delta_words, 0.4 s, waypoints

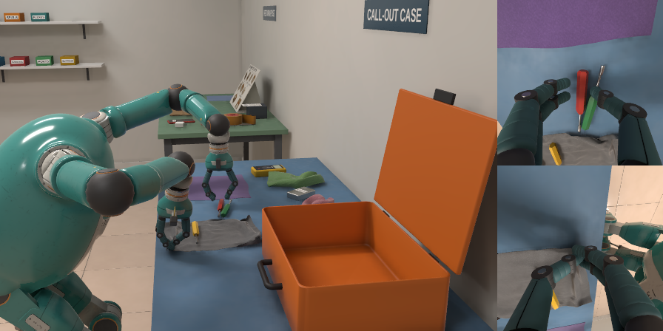R -212 594 1352, -17 97 18, -98 -14 -14, 0, tips 0 -3 145, 12 -4 144, -12 4 147. L -98 580 1706, 0 100 0, 100 0 -2, 29, tips 0 23 145, 12 -22 146, -12 -22 146. Base. Camera 1419, 0 27 96, 100 1 0

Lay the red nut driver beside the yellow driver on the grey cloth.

R right 0 open 1t500524485i500487492m500478488 L left 4 down 14 away 6 tipaway 0t500500500i500499500m500500500
